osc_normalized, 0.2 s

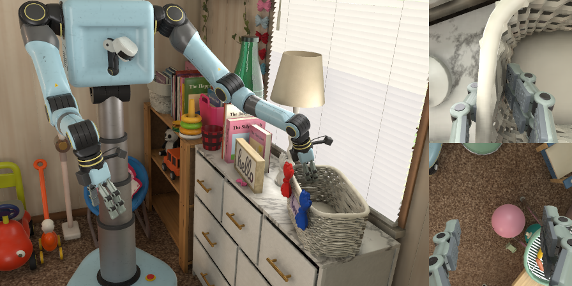R 565 -125 154, 0 21 -98, 90 43 9, 86. L 504 616 103, -2 39 -92, 94 -30 -15, 13. Camera 1626 -292 757, -85 39 -36, 40 91 4

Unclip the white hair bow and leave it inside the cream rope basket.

[0.010, 0.018, -0.008, 0.022, 0.028, -0.121, -0.55, -0.004, -0.040, 0.112, 0.000, 0.000, 0.008, 1.00]
